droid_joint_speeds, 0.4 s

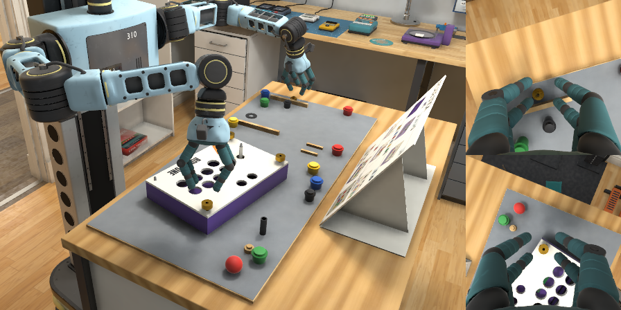R joints 96 26 -88 80 -104 103 19, 569 -165 149, 18 -29 -94, -85 -53 0, 35, tips 19 -25 131, 19 26 131, -19 26 131, -19 -25 131. L joints 104 106 -105 110 -112 89 -3, 342 580 62, 4 31 -95, 99 -13 0, 32, tips 18 24 131, 19 -24 131, -19 -24 131, -19 24 131. Torso joints 657. Base. Camera 1082 -743 679, -52 68 -52, 78 63 3

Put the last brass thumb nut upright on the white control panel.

[0.00, 0.00, 0.00, 0.00, 0.00, 0.00, 0.00, 0.69, 0.000, 0.000, 0.000, 0.000, 0.000, 0.000, 0.000, 0.000, 0.000, 0.000, 0.000, 0.000, -0.04, 0.01, 0.00, 0.01, -0.04, 0.02, 0.25, 0.70, 0.000, 0.000, 0.000, 0.000, 0.000, 0.000, 0.000, 0.000, 0.000, 0.000, 0.000, 0.000, 0.000, 0.000, 0.000, 0.000]
